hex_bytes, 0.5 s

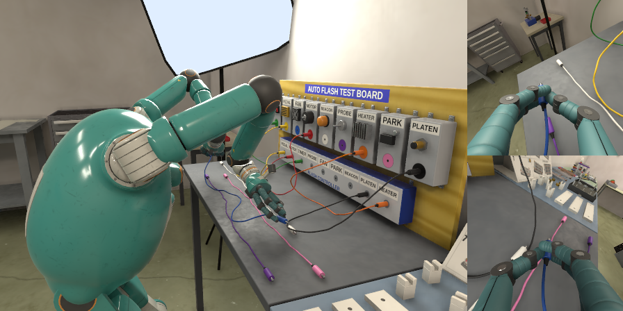R 124 399 853, 49 52 -70, -62 -36 -70, 0, tips 0 -9 144, 12 -1 143, -12 15 147. L -101 353 1391, -14 53 84, 93 36 -7, 0, tips 0 8 144, 12 1 143, -12 -15 147. Base. Camera 462, 0 25 97, 100 2 0

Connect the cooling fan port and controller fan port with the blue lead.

8D043052CB3B9835D2FFF800800800800800800800800800B1DAC64A249098CA60FFF800800800800800800800800800800800800
